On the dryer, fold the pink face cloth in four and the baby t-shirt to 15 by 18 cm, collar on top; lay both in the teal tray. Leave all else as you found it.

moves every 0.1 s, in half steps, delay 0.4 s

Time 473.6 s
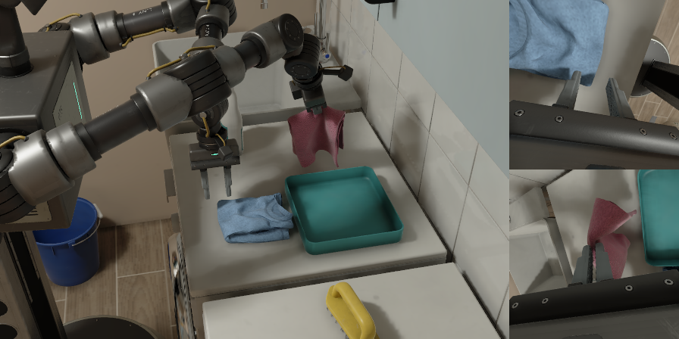C537 R532704572520588543517540410007e470643499 L472737532504598479402500482039e471648604

R509512465496500501500
R510512467494500499500
R510512467494500499500
R508514470494500499500
R508516468492500500500
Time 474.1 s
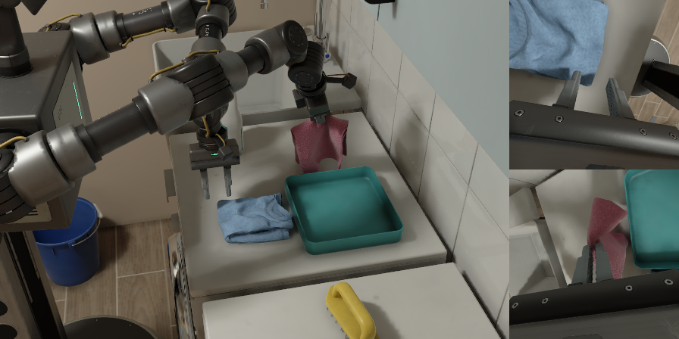C537 R534708566520590540517537409007e471643496 L472737532504598479402500482039e471648604

R508516468492500500500
R510516467492500500500
R510518467492500500500
R508518468490500500500
R507518466490500500500
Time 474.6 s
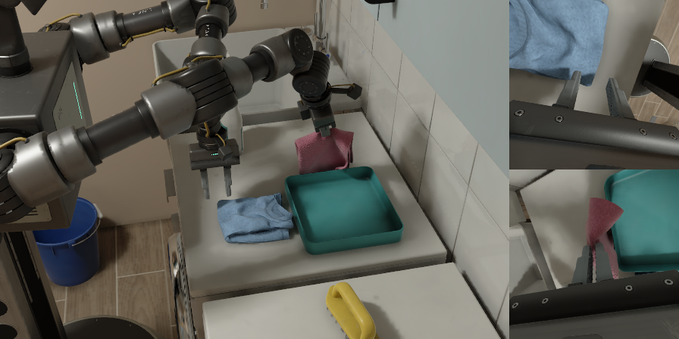C537 R536712558520592535517532407007e473644493 L472737532504598479402500482039e471648604

R508518468492500500500
R508516472494500499500
R506512478494498499500
hold
hold
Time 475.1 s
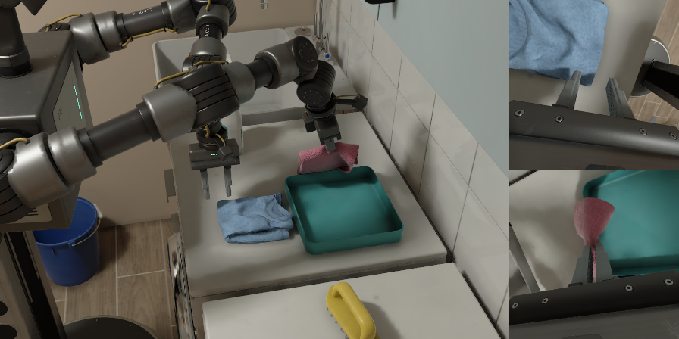C537 R538716550520594527517524405007e474645491 L472737532504598479402500482039e471648604

hold
hold
hold
hold
R500504492498500498500
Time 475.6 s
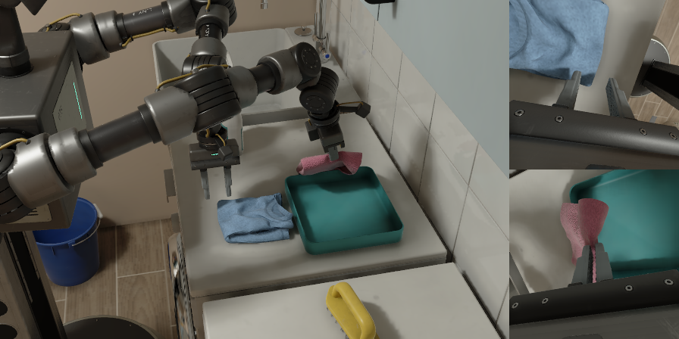C537 R540719545520595524518521404007e474645490 L472737532504598479402500482039e471648604

R503510485496500499500
R505514476496502499500
R506516472494502499500
R506518470491500498500
R506520470491500498500
R506520472493500497500
